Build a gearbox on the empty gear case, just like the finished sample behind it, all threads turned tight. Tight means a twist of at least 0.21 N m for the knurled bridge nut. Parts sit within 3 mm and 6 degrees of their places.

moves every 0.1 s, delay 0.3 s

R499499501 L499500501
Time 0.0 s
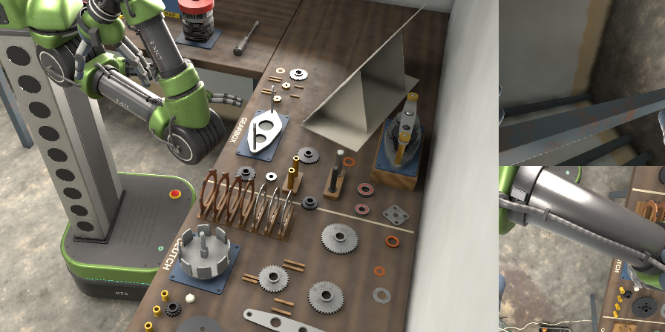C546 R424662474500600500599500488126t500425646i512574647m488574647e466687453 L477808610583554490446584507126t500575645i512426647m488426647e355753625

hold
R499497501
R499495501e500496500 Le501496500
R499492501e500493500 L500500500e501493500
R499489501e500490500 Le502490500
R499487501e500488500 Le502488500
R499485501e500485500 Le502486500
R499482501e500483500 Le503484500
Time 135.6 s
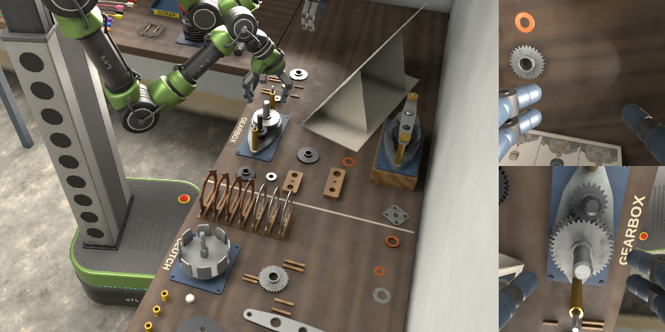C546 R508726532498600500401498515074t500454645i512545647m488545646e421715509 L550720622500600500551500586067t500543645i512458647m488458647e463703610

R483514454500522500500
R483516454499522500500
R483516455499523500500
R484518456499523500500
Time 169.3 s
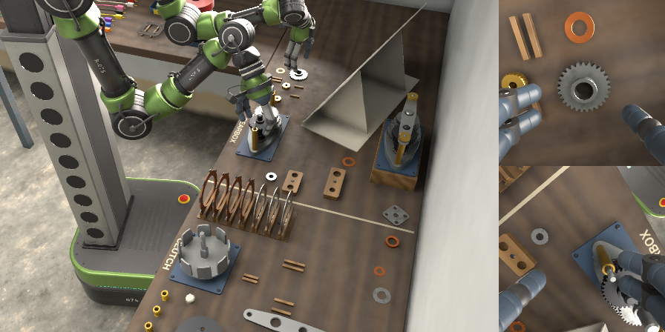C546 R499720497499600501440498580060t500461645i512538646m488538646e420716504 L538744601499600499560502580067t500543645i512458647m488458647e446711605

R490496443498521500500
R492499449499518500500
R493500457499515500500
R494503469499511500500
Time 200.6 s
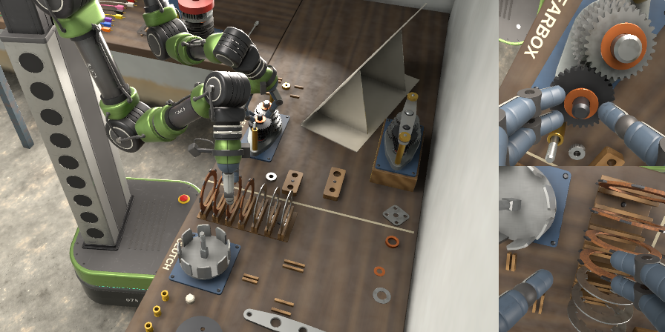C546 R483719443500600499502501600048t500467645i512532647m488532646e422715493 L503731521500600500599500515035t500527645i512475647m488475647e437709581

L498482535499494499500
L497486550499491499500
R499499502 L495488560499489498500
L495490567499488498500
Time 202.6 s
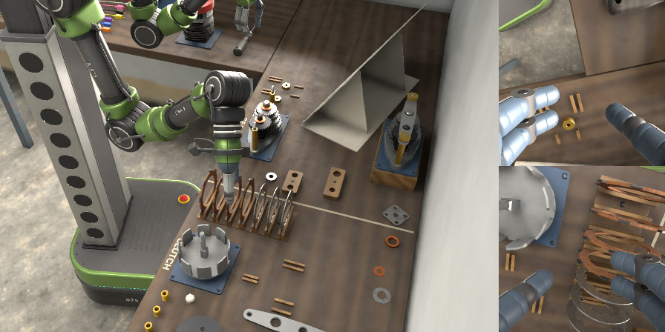C546 R483719444500600499502501600048t500467645i512532647m488532646e422715493 L499717615508600499554496584039t500529645i512473647m488473647e419717611

L496502570501478501500
L496503569501479502500
L496503567500480502500
L497504560499483503500
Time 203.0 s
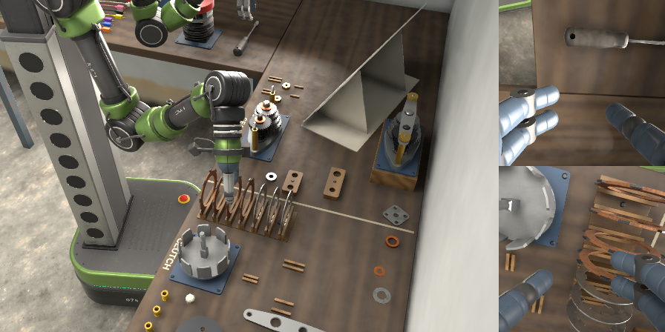C546 R483719444500600499502501600048t500467645i512532647m488532646e422715493 L498717636508600501533496594039t500529645i512473647m488473647e421717613

L497505551498486504500
L498505535498491505500
L499504521498495505500
L499503510
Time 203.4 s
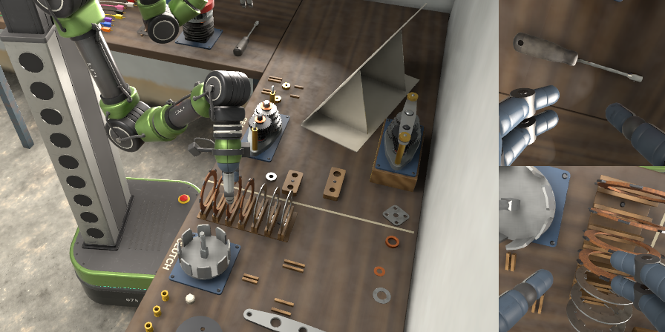C546 R483719444500600499502501600048t500467645i512532647m488532646e422715493 L497719658505600502510498599039t500529645i512473647m488473647e428716617

L500501504500499501500
L499500501
hold
hold
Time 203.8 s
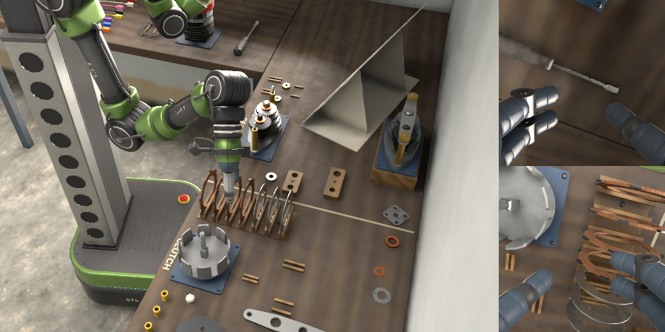C546 R484719444500600499502501600048t500467645i512532647m488532646e422715493 L497720668500600499502501600039t500529645i512473647m488473647e433715621

hold
hold
L499500499
hold
L499500499
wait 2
B499497500
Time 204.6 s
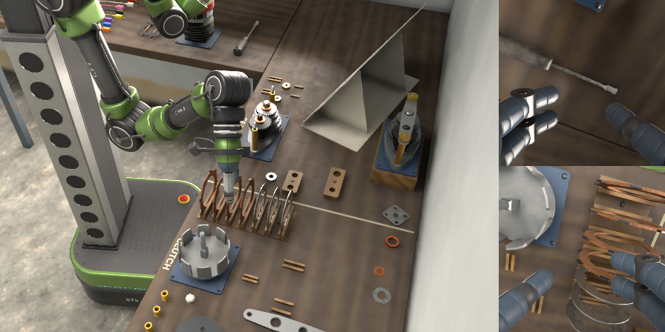C546 R483719444500600499502501600048t500467645i512532647m488532646e422715493 L497721668500600499502501600039t500529645i512473647m488473647e433715621

B497488500
B494475500
B491463500
B489453500
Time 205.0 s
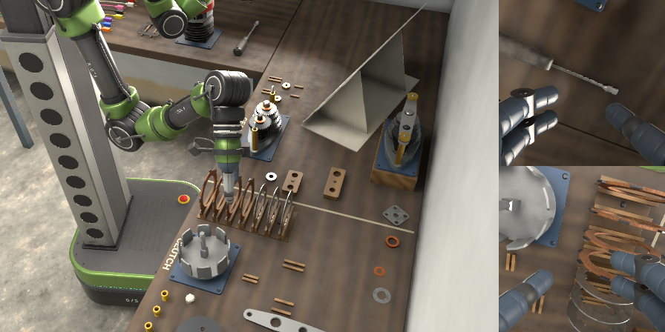C546 R483719443500600499502501600048t500467645i512532647m488532646e421715491 L496721666500600499502501600039t500529645i512473647m488473647e432715619

B487445499
B486440499
B485438500
B486440500
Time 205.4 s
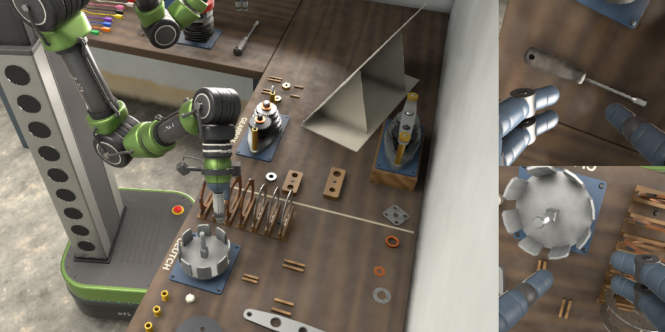C546 R476719423500600499502501600048t500467645i512532647m488532646e414715472 L489720647500600499502501600039t500529645i512473647m488473647e425715600

B487445500
B488452499
B490461499
B493473500
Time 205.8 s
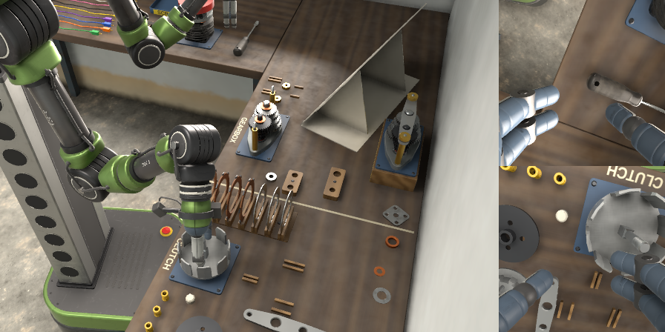C546 R467719397500600500502500600048t500467645i512532647m488532646e405715447 L481720621500600500502500600039t500529645i512473647m488473647e417715575

B497486500
hold
hold
hold
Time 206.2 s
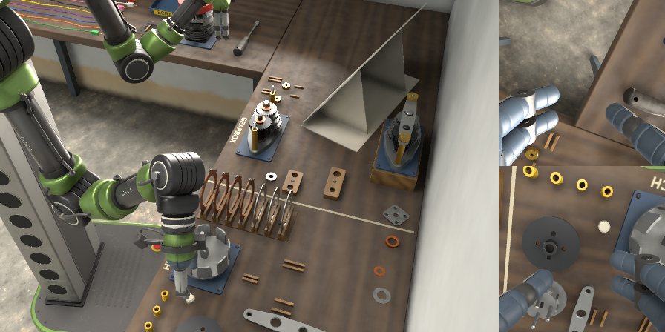C546 R462719384500600500502500600048t500467645i512532647m488532646e401715434 L476720608500600500502500600039t500529645i512473647m488473647e412715563

hold
hold
hold
hold
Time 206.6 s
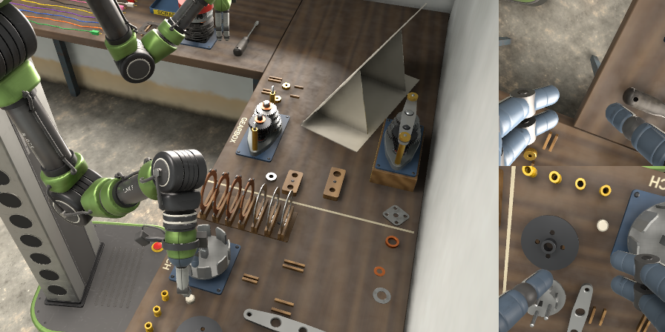C546 R463719386500600499502501600048t500467645i512532647m488532646e401715435 L477721610500600499502501600039t500529645i512473647m488473647e413715563

hold
hold
hold
hold
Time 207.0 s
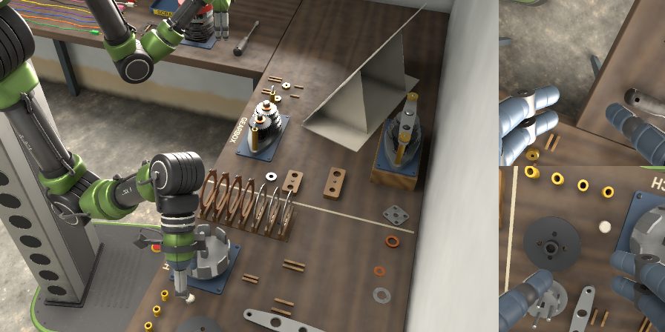C546 R462719385500600499502501600048t500467645i512532647m488532646e401715435 L476720609500600500502500600039t500529645i512473647m488473647e412715563

hold
R504501499
R510503498499500499500
R520507497497503495500
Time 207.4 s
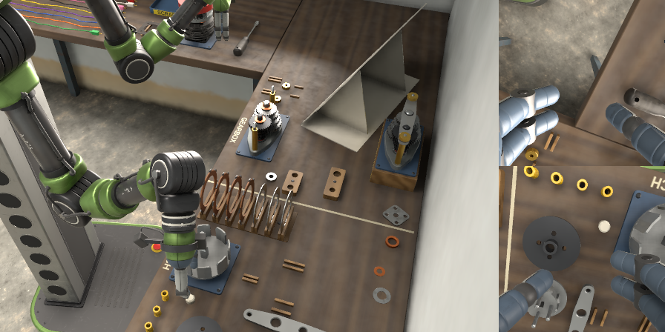C546 R463719385500600499502501600048t500467645i512532647m488532646e401715435 L477721609500600499502501600039t500529645i512473647m488473647e412715563

R528510496495507491500
R533512495494514486500
R534513495493520481500
R532512496494525477500
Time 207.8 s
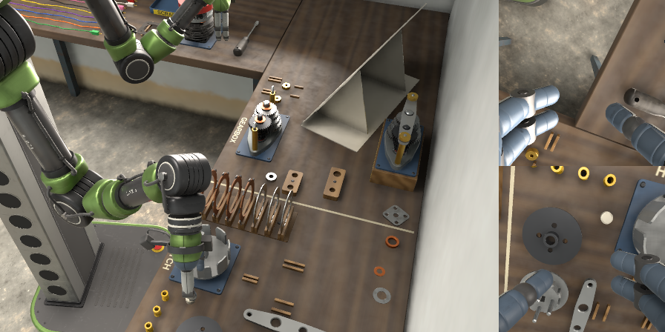C546 R469721384504600497505503600048t500467645i512532647m488532646e402714434 L477721609500600499502501600039t500529645i512473647m488473647e412715563

R529512496495528475500
R526510496498530475500
R524510496501531475500
R521509496504531475500
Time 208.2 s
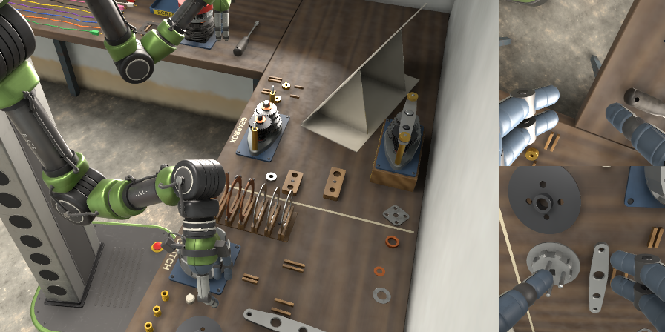C546 R479725383522597487528507596048t500467645i512532647m488532646e402714435 L477721609500600499502501600039t500529645i512473647m488473647e412715563

R520509497506531474500
R518508497508530475500
R518508497511530475500
R517507497514529476500
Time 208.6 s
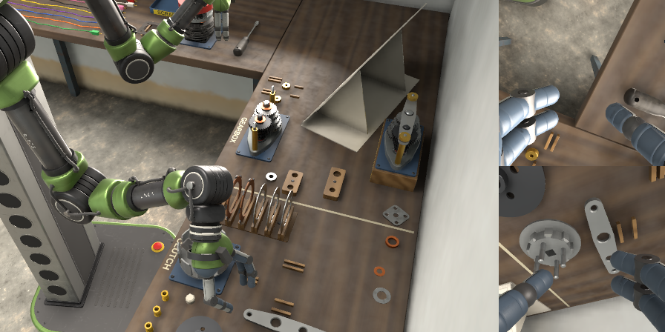C546 R489729381544586475563490577048t500467645i512532647m488532646e402715437 L477721609500600499502501600039t500529645i512473647m488473647e412715563

R516507497516529476500
R516507497518528478500
R515507497519528479500
R515506497521527480500
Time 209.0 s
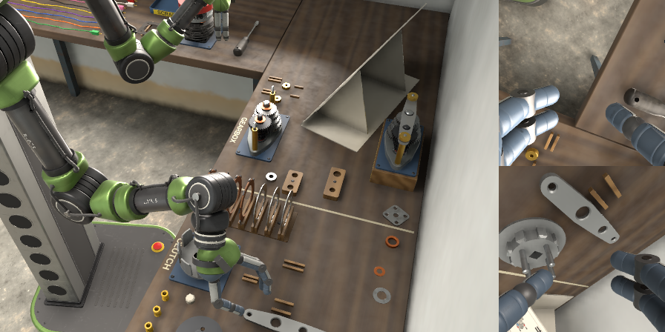C546 R495731380557576469577464553048t500467645i512532647m488532646e402715436 L477721609500600499502501600039t500529645i512473647m488473647e412715563

R514506497523527481500
R514506497524526482500
R514506497525526484500
R514506497526526486500
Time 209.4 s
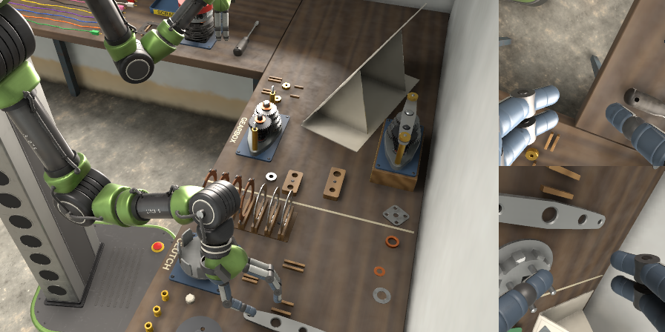C546 R500733379564569465576437516048t500467645i512532647m488532646e404714435 L477721609500600499502501600039t500529645i512473647m488473647e412715563

R513505498528527488500
R513505498528527490500
R512504498529527493500
R512504497528527495500
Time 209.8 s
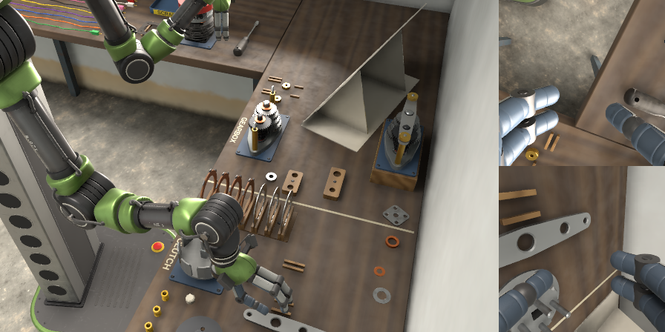C546 R506736378566566465561425474048t500467645i512532647m488532646e407713431 L477721609500600499502501600039t500529645i512473647m488473647e412715563

R512504497529528498500
R512504497528528500500
R511504497528528503500
R511504498526529506500
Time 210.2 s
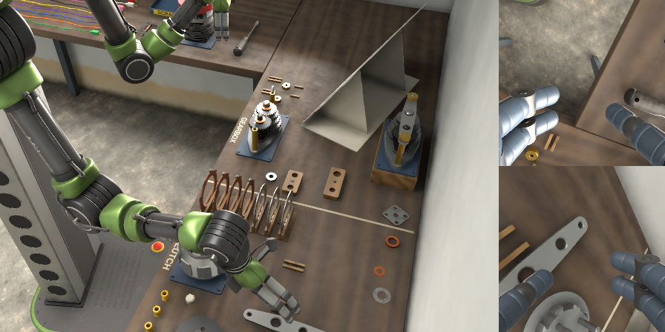C546 R511738377560574468537439430048t500467645i512532647m488532646e413710426 L477721609500600499502501600039t500529645i512473647m488473647e412715563

R511503498525529509500
R511503498524529513500
R510503498523528515500
R509503498521527518500
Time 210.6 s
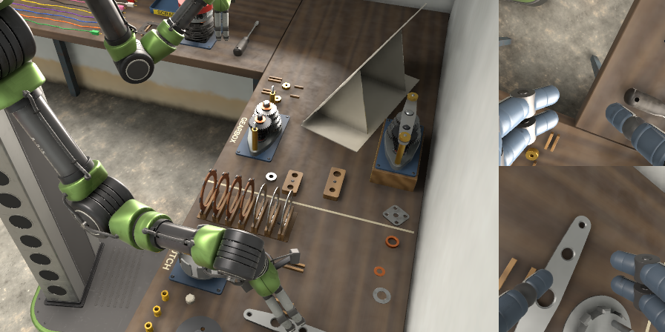C546 R515740376545586475511467406048t500467645i512532647m488532646e420705419 L477721609500600499502501600039t500529645i512473647m488473647e412715563

R508503498518526519500
R507503498515522519500
R506503499512518517500
R504502499508513514500
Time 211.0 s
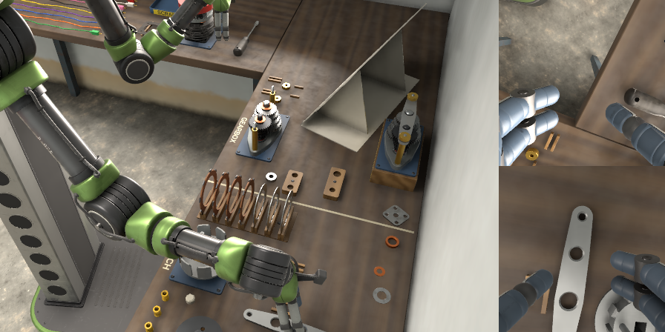C546 R518742376521597487483491402048t500467645i512532647m488532646e431696412 L477721609500600499502501600039t500529645i512473647m488473647e412715563

R502502500505509510500
R500501500503505506500
hold
hold
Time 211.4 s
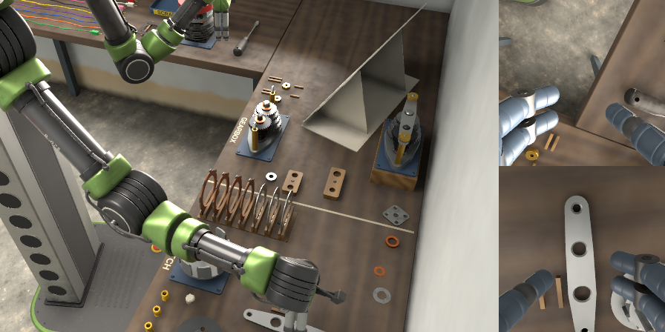C546 R519743375502600497467498406048t500467645i512532647m488532646e439687407 L477721609500600500502500600039t500529645i512473647m488473647e412715563

hold
hold
R500505501
R500511501
R501521501
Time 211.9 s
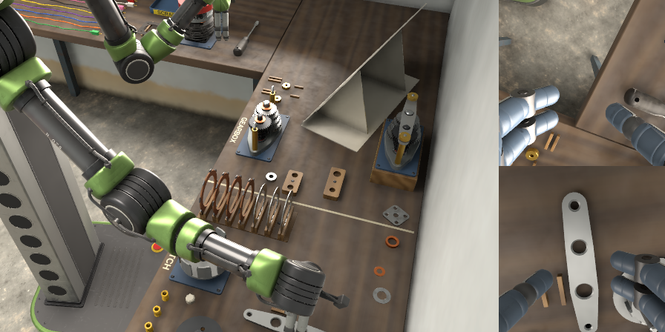C546 R519743375499600498465498406048t500467645i512532647m488532646e440686407 L476720609500600500502500600039t500529645i512473647m488473647e412715563

R501527501499499500500
R500527501
R499522501
R499512501
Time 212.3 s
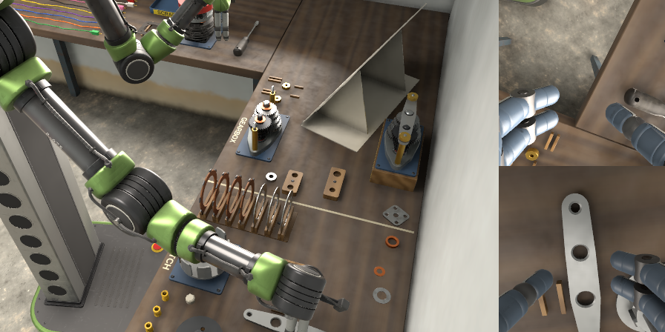C546 R520748375499600498465498406048t500467645i512532647m488532646e441686406 L477721609500600499502501600039t500529645i512473647m488473647e412715563

R499505501
hold
hold
hold
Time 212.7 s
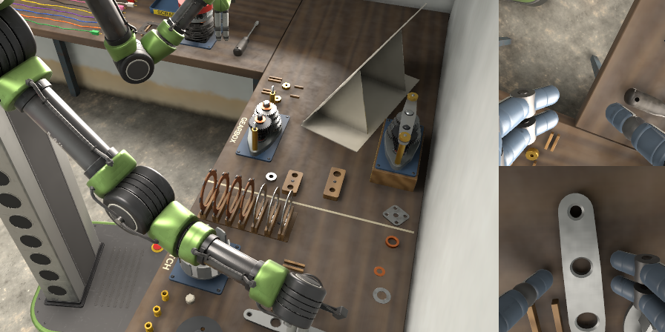C546 R520755376499600498466498406048t500467645i512532647m488532646e442684406 L477721609500600500502500600039t500529645i512473647m488473647e412715563

Rt500505500i500495500m500495500
hold
Ri500495500
Rt500504500i500495500m500495500
Rt500504500i500495500m500495500
Rt500504500i500495500
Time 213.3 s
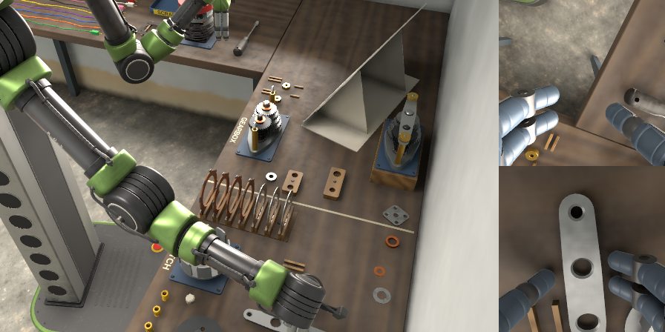C546 R520755376499600498466498406041t500470645i512528647m488528646e442684406 L477721609500600499502501600039t500529645i512473647m488473647e412715563

Rt500504500i500495500m500495500
Rt500504500i500495500m500495500
Rt500504500i500495500m500499500
Rt500507498i500494498m500495498
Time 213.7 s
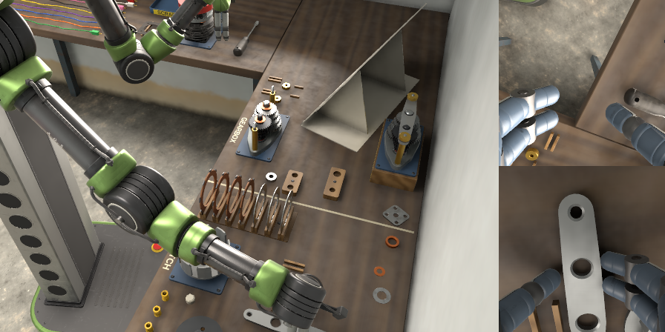C546 R520755376499600498466498406032t500474645i512523647m488524646e442684406 L477721609500600500502501600039t500529645i512473647m488473647e412715563

Rt500522491i500483493m500483494
Rt500535481i500472487m500472488
R499496500t500537478i500470485m500470486
R498494500t500528484i500476489m500476489
R500485501500499499500t500529483i500475488
